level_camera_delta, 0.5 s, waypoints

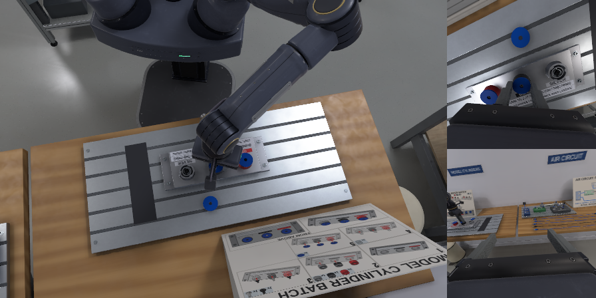R -646 602 587, 21 30 -93, -98 2 -22, 110. L 14 828 239, 0 100 0, -97 0 26, 38. Base. Camera 876, 4 95 32, 100 -4 0

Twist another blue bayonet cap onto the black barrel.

R500500501500500500500 L500500500500562500462 B500500500
